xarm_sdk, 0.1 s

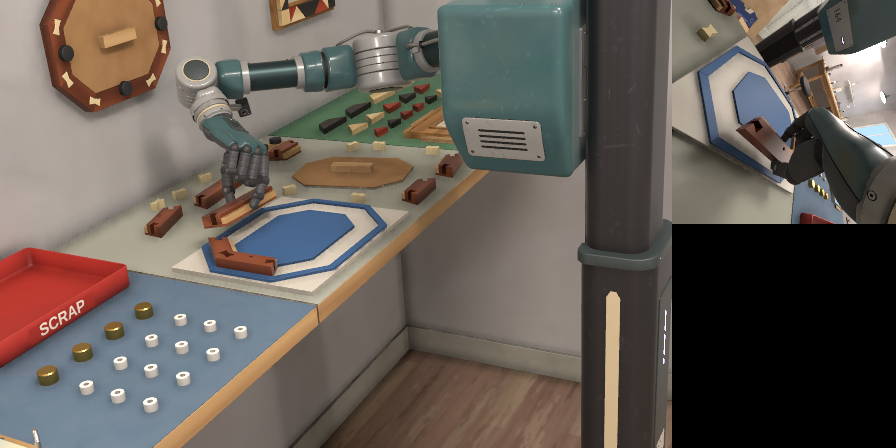R 506 47 62, -8 42 -90, -99 5 11, 18, tips 15 24 124, 16 69 125, 7 45 62, -10 43 56, -22 42 51. Base. Camera -379 1159 577, 50 -78 -38, -86 -50 -9
arm.set_servo_cartesian([506.3, 47.0, 62.2, 172.8, 24.2, -96.0])
arm.set_gripper_position(163)
arm.move_thumb(15.1, 23.8, 124.2)
arm.move_index(15.7, 69.4, 125.3)
arm.move_middle(6.6, 45.1, 62.5)
arm.move_ring(-10.5, 42.6, 55.8)
arm.move_little(-22.2, 42.2, 50.8)
base.move(0.0, 0.0, 0.0)

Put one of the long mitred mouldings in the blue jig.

arm.set_servo_cartesian([497.9, 41.9, 56.7, 172.2, 23.7, -92.7])
arm.set_gripper_position(28)
arm.move_thumb(16.1, 38.3, 121.0)
arm.move_index(17.4, 54.7, 121.4)
arm.move_middle(6.6, 44.3, 63.0)
arm.move_ring(-10.7, 42.8, 55.7)
arm.move_little(-21.8, 42.2, 50.7)
base.move(-0.1, -0.1, 0.0)
